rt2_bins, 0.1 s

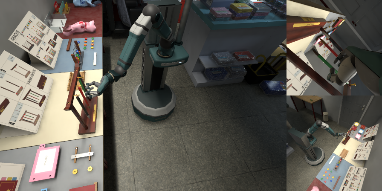R 410 -618 981, -8 -100 5, 100 -8 -2, 8, tips 18 30 106, 18 63 108, 7 43 74. Base. Camera 944 -454 1576, -57 19 -80, 26 96 4

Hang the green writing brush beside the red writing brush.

0 129 134 128 128 128 129 233 128 128 128 128 128 128 128 128 128 128 128 128
